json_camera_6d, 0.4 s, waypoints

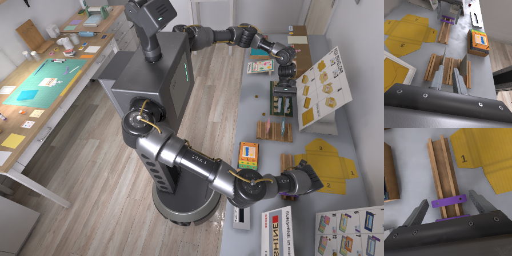R 448 250 993, 20 22 96, 97 11 -22, 98. L 478 -94 1138, -9 99 6, -97 -10 23, 22. Base. Camera 1018, -12 -61 -79
{"right": {"position": [0.448, 0.250, 0.993], "rotation": [0.149, -0.971, 0.188, 0.969, 0.106, -0.223], "gripper": 0.098}, "left": {"position": [0.478, -0.094, 1.138], "rotation": [-0.235, 0.036, -0.971, -0.968, -0.104, 0.230], "gripper": 0.022}, "base": [0.000, 0.000, 0.000]}

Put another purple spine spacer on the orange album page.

{"right": {"position": [0.448, 0.252, 0.996], "rotation": [0.149, -0.971, 0.188, 0.969, 0.105, -0.224], "gripper": 0.098}, "left": {"position": [0.496, -0.059, 1.148], "rotation": [-0.237, 0.039, -0.971, -0.968, -0.100, 0.232], "gripper": 0.022}, "base": [0.000, 0.000, 0.000]}
